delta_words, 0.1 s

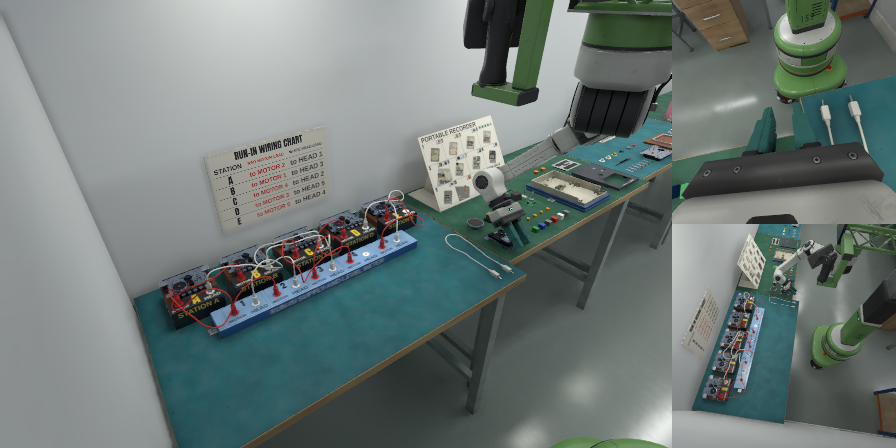R 544 741 1017, 36 66 -66, -88 0 -48, 26. Base. Camera 812, -3 53 85, 100 5 0

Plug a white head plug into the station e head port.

R left 4 down 2 near 3 B500500500
